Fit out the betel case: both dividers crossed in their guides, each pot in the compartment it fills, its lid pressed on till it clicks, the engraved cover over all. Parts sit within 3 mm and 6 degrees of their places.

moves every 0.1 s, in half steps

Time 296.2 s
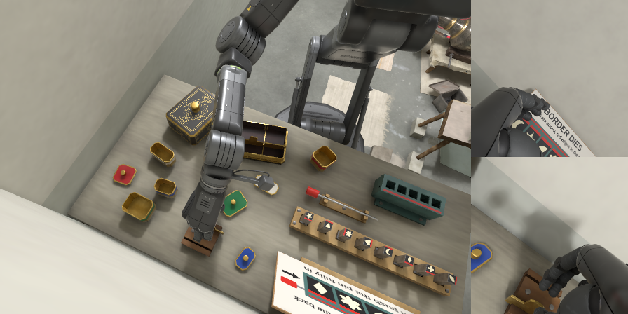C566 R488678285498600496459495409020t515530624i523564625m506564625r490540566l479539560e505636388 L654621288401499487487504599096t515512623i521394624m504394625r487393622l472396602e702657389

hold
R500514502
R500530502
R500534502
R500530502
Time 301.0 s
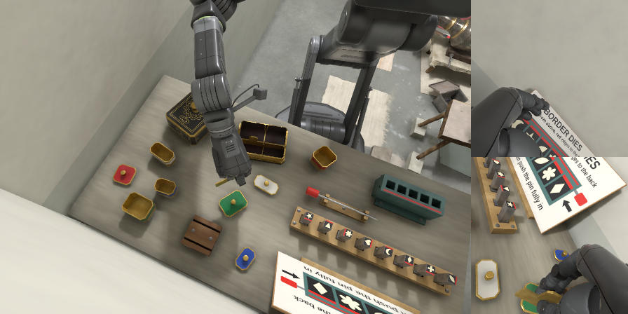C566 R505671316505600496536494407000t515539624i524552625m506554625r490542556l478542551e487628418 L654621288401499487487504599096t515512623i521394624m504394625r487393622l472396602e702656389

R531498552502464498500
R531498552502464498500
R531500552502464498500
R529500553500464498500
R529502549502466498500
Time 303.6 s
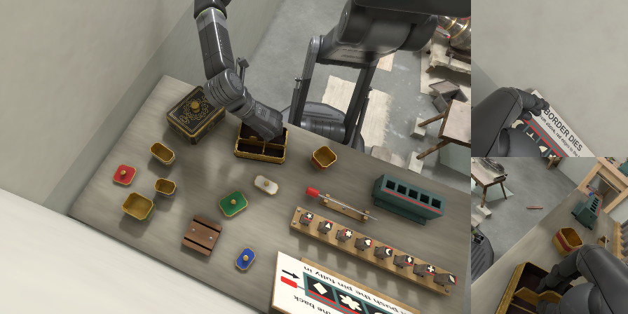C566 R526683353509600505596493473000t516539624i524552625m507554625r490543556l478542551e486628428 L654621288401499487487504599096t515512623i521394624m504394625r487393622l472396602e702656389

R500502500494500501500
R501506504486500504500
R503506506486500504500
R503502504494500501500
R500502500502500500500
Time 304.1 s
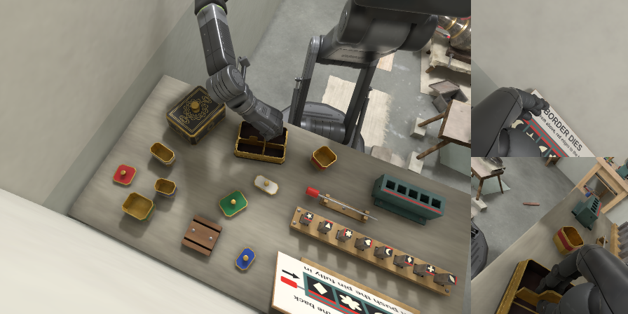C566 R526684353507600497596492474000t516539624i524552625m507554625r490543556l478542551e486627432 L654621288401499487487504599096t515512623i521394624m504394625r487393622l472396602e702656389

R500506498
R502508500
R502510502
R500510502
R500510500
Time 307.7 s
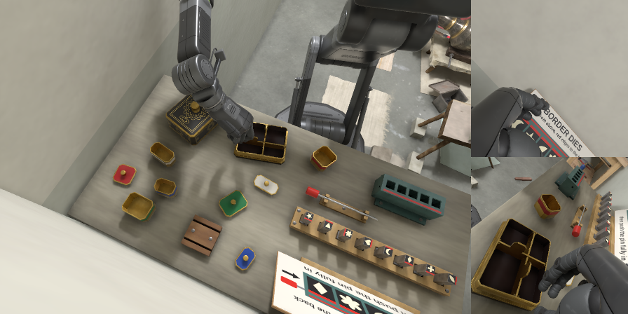C566 R500675345495600497592504461017t515531625i524563625m507562625r490540566l479539559e482619429 L654621288401499487487504599096t515512623i521394624m504394625r487393622l472396602e702656389

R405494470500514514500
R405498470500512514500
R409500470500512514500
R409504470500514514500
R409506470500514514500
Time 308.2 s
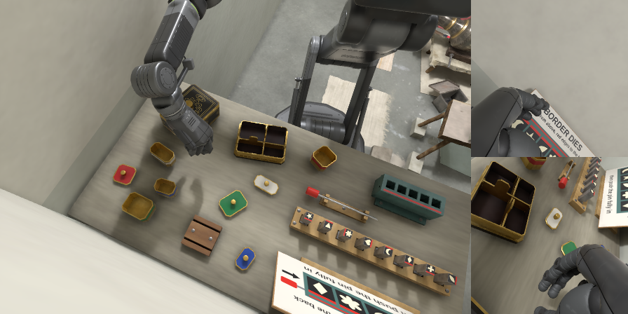C566 R473675337483598499585514450017t515531625i524563625m507562625r490540566l479539560e482620421 L654621288401499487487504599096t515512623i521394624m504394625r487393622l472396602e702656389

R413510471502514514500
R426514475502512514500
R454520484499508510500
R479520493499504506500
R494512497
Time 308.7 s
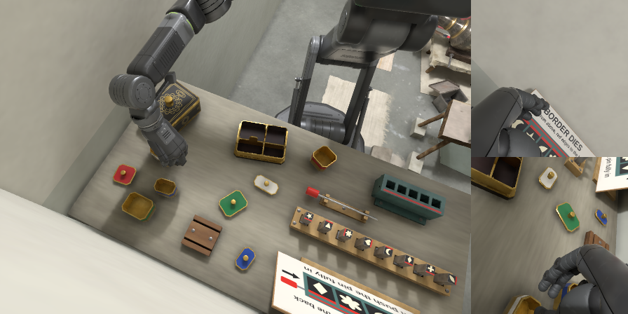C566 R459680333475597501580521443017t515531625i524563625m507562625r490540566l479539560e485621410 L653621288401499487487504599096t515512623i521394624m504394625r487393622l472396602e702656389

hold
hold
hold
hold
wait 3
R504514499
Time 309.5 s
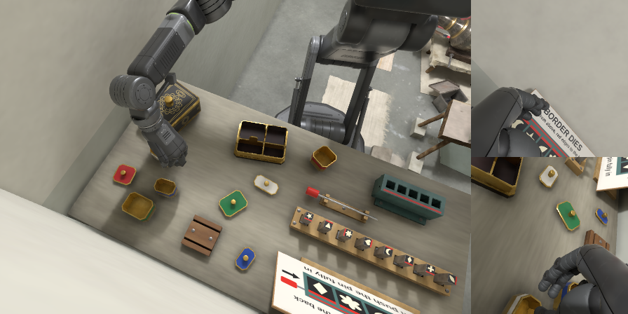C566 R459680332475597501579521443017t515531625i524563625m507562625r490540566l479539560e485621410 L654621288401499487487504599096t515512623i521394624m504394625r487393622l472396602e702656389

R504530499
R504532499
R502526502
R502514502500500502500
hold
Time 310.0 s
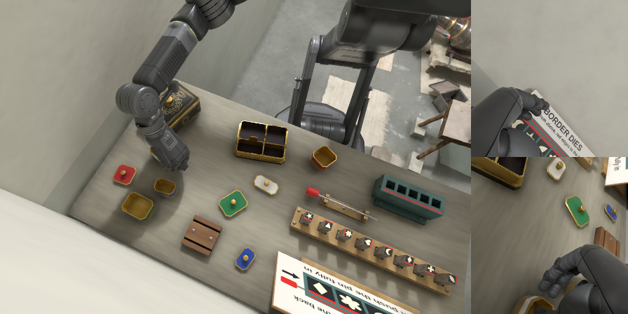C566 R459687332474597501579522443017t515531625i524563625m507562625r490540566l479539560e487624409 L654621288401499487487504599096t515512623i521394624m504394625r487393622l472396602e702656389

hold
Rt500504499i500497500m500498500
Rt500506499i500495500m500496500
Rt500506500i500495500m500496500
Ri500495500m500495500
Rt500503500i500495500m500495500
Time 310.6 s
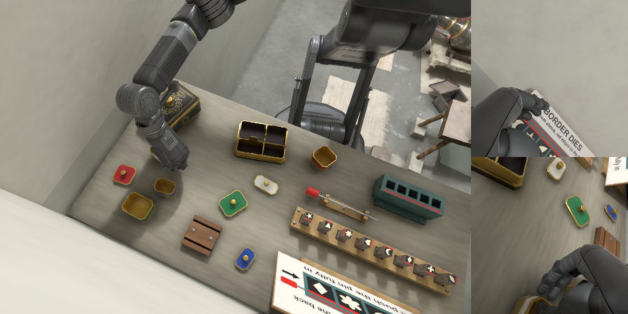C566 R459687332474597501579522443006t515536625i524557626m507558625r490540566l479539560e486624409 L654621288401499487487504599096t515512623i521394624m504394625r487393622l472396602e702656389

Rt500505500i500494500m500495500
Rt500505500i500495500m500495500
Rt500502499i500498499m499500500
Rt500506497i499497498m499499499r500500499l500500499
Rt501511495i498496497m499497497r500500497l500500497
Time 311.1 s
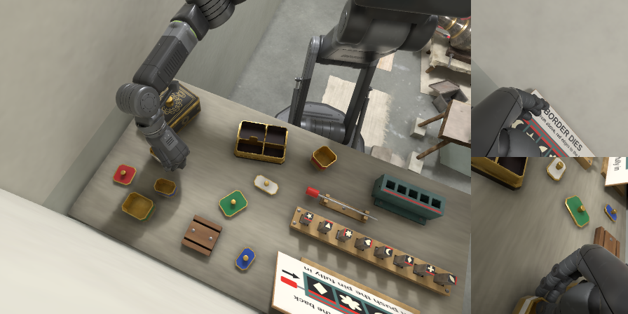C566 R459687332474597501579522443001t515538625i524553626m506554625r490540566l479539560e486624409 L654621288401499487487504599096t515512623i521394624m504394625r487393622l472396602e702656389

R500496500t501512496i498495498m500495498l501500497
R502488500m500496498r500500497
R502478500t501510497i499494498r500500497l501501497
R502468500r500500497
R502462500r500500497l500500498
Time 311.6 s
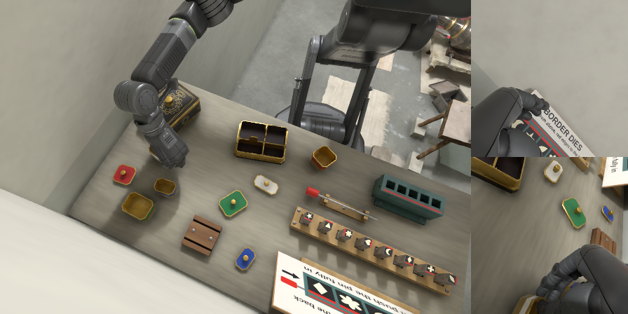C566 R459684332474597501579522443000t515539624i524553625m506554625r491540561l479540555e486623409 L654621288401499487487504599096t515512623i521394624m504394625r487393622l472396602e702656389

R500466502r500500497l500500498
R502474502
R502486500
Rr499501498l500501498
hold
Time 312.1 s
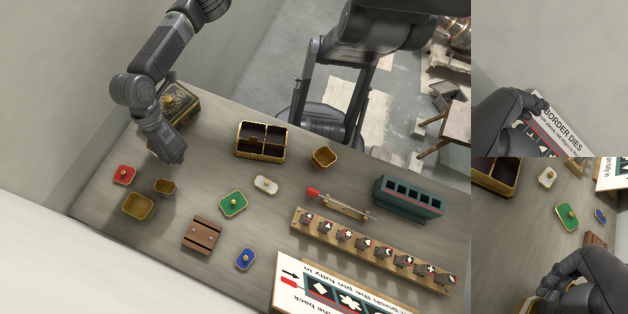C566 R459679332474597501579522443000t515539624i524553625m506554625r490540558l479540552e484621410 L654621288401499487487504599096t515512623i521394624m504394625r487393622l472396602e702656389

hold
R517484490500496500500r500502499l500501499
R534470479500492500500
R557460474500488502500
R577458474500484502500
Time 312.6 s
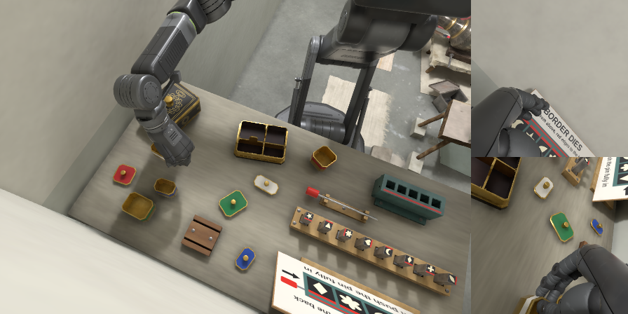C566 R466674328474597500582522448000t515539624i524553625m506554625r490542556l478542551e485621409 L653621288401499487487504599096t515512623i521394624m504394625r487393622l472396602e702656389

R593470486500482500500
R601484501500484500500e498504516
R605492515500484500500e495502525
R604496523500484500500
R603502531500482500500
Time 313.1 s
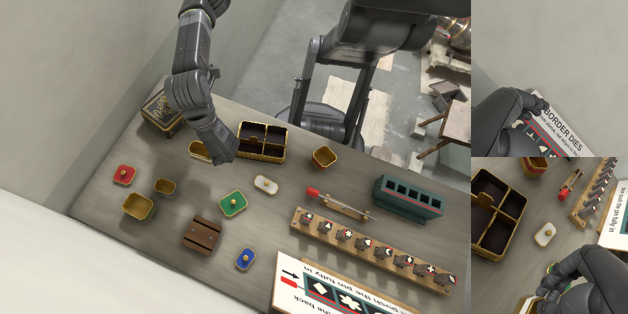C566 R493670329473596496589523462000t515539624i524553625m506554625r490542556l478542551e484622413 L654621288401499487487504599096t515512623i521394624m504394625r487393622l472396602e702656389

R599504535500482500500
R596506540500484500500
R593508544500484500500
R580514540502486500500
R560520530502490500500
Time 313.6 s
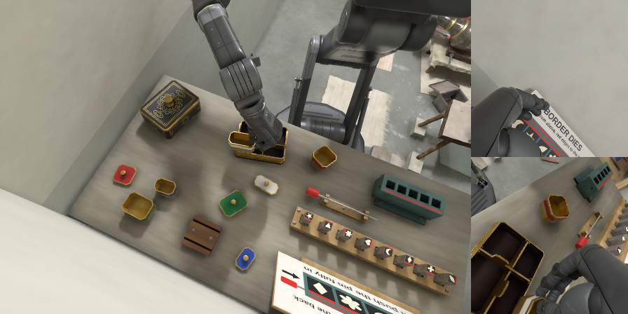C566 R518672340473596491594524476000t515539624i524553625m506554625r490542556l478542551e484624419 L654621288401499487487504599096t515512623i521394624m504394625r487393622l472396602e702656389

R535528518500494500500
R513530506
R502518500
hold
R500498500
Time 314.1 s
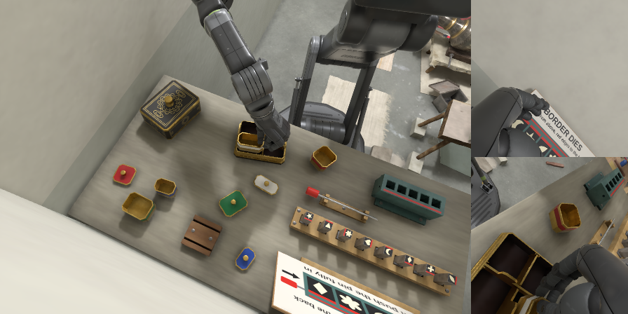C566 R523678342474596491595524478000t515539624i524553625m506554625r490542556l478542551e486626420 L654621288401499487487504599096t515512623i521394624m504394625r487393622l472396602e702656389

hold
hold
R502502502
R504506503498500500500
R504508503
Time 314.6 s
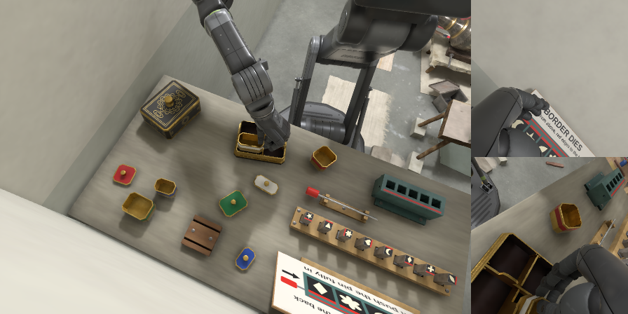C566 R523679342474596490595524478000t515539624i524553625m506554625r490542556l478542551e486626421 L654621288401499487487504599096t515512623i521394624m504394625r487393622l472396602e702656389

R500508502
R500510500
R502510500
R502510500
R500508500
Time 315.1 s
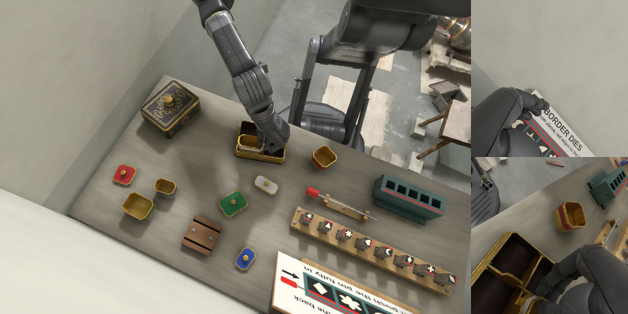C566 R523682342474596490595524478000t515539624i524553625m506554625r490542556l478542551e486627421 L654621288401499487487504599096t515512623i521394624m504394625r487393622l472396602e702656389

R500508500
R500510502
R502510502
R502510500
R500508500
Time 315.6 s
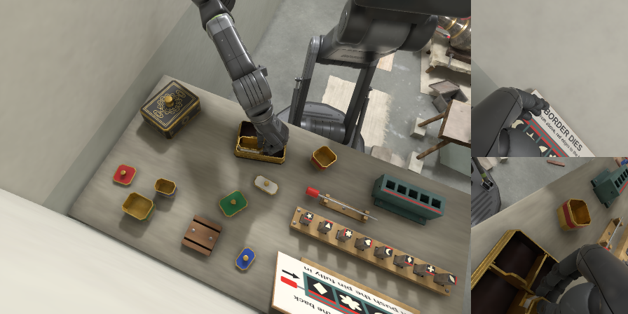C566 R523685342474596490595524478000t515539624i524553625m506554625r490542556l478542551e487629421 L654621288401499487487504599096t515512623i521394624m504394625r487393622l472396602e702656389

R500508500
R500510500
R500510500
R500498500
hold
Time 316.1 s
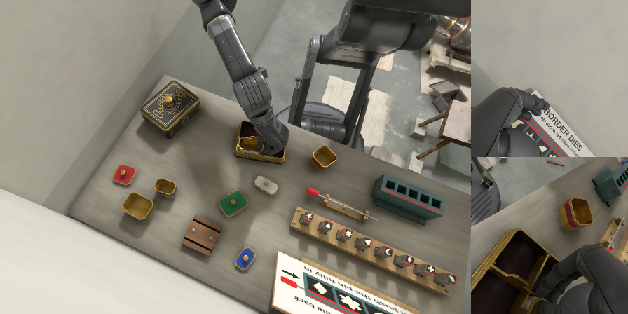C566 R523686342474596490595524478000t515538624i524552625m506553624r490542556l478542551e487629421 L654621288401498487487504599096t515512623i521394624m504394625r487393622l472396602e702656389

hold
hold
hold
hold
Rt501508497i499497499m500498499r500501500
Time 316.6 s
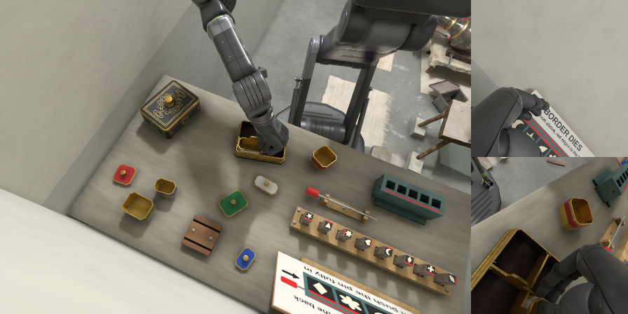C566 R523686342474596490595524478000t515538624i524552625m506553624r490542556l478542551e487629421 L654621288401499487487504599096t515512623i521394624m504394625r487393622l472396602e702656389

Rt500502500i500499500m500499500r500501500
Rt500499500i500501500m500501500r500499500
Rt500499500i500502500m500501500r500499500
Rt500498500i500503500m500502500
Rt500498500i500503500m500503500
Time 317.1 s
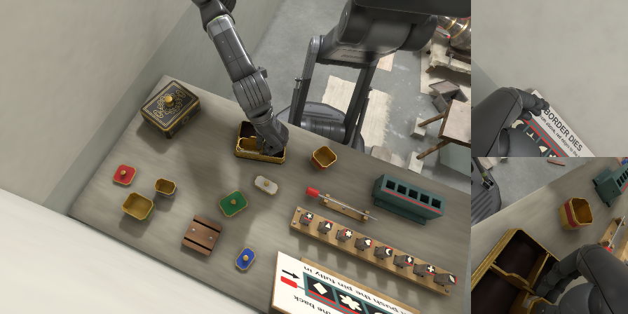C566 R523686342474596490595524478004t515536625i524555625m506555625r490542556l478542551e487629421 L654621288401499487487504599096t515512623i521394624m504394625r487393622l472396602e702656389

Rt500496500i500506500m500505500r500500502l500499501
Ri500506500r500500504l501497503
R500498500m500503500r500499503l500498505
Rr500499506
R498494500m500501501l500500502
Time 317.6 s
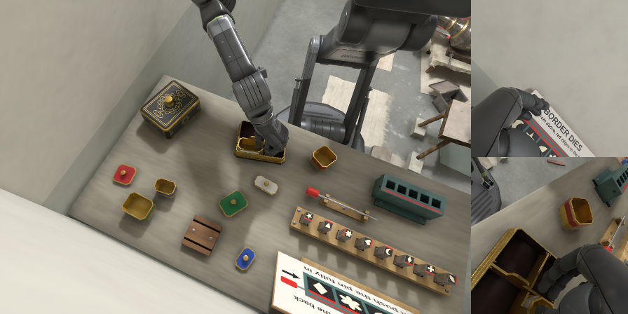C566 R523686342474596490595524478013t515533625i524561625m506560625r490540562l478539555e487629421 L654621288401499487487504599096t515512623i521394624m504394625r487393622l472396602e702656389

R496480499500502500500r500500504l500501503
R491466495498508500500t500499500i500501501m500502501
R477466491497518496500m500502500r500500502l500500503
R462472487495528495500t500499500i500501500
R455478484493534493500
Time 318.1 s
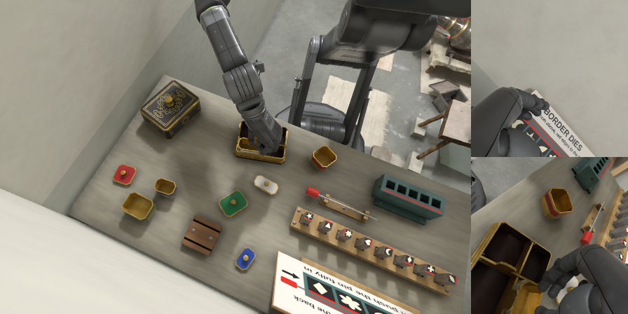C566 R517679340475596491590520462016t515532625i524562626m506562626r490540566l478539559e485625423 L654621288401499487487504599096t515512623i521394624m504394625r487393622l472396602e702656389

R455480482493536493500l501500501
R457484483495534493500
R457486483495534495500
R457488483493534495500
R455490482492534497500
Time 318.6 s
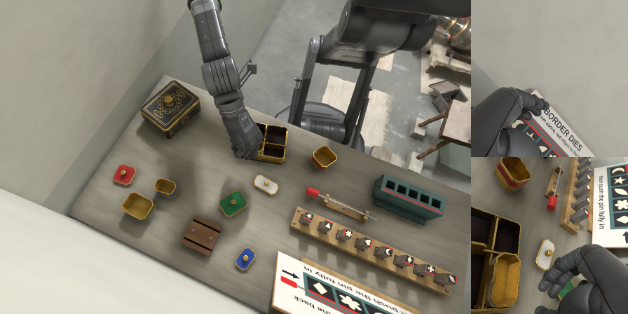C566 R505675335479597493574512434016t515532625i524562625m506563626r490541566l479539560e483621427 L654621288401499487487504599096t515512623i521394624m504394625r487393622l472396602e702656389

R453492482492534497500
R449492480492534497500
R449494478492534499500
R447496479490534499500
R447500479490534499500
